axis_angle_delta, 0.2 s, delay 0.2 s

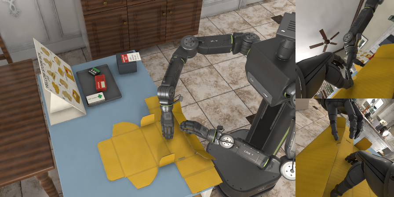R 582 -46 836, 0 -4 -100, 28 96 -4, 81, tips 13 -11 103, 18 89 104, 3 91 105, -10 90 102, -24 88 86. L 527 17 892, 61 -56 -56, -41 38 -83, 41, tips 13 -16 105, 18 -70 106, 3 -70 105, -10 -70 102, -23 -72 92. Base. Camera 1000 732 2046, -24 -62 -74, -93 37 -1

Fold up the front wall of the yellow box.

right position: -0.1 -0.1 -1.1; rotation: -0.77 0.57 0.29 2.5; thumb: 0.0 0.0 0.0; index: 0.0 0.0 0.0; middle: 0.6 -0.6 0.2; ring: 0.0 0.0 0.0; little: 0.0 0.0 0.0
left position: -5.5 0.7 2.5; rotation: 0.59 0.51 -0.63 6.3; gripper: 8.1; thumb: -0.7 5.2 -1.8; index: 0.0 -2.0 -0.2; middle: 0.0 -2.0 -0.1; ring: 0.0 -1.8 0.0; little: 0.0 -1.3 -0.4
base: 0.0 0.0 0.0
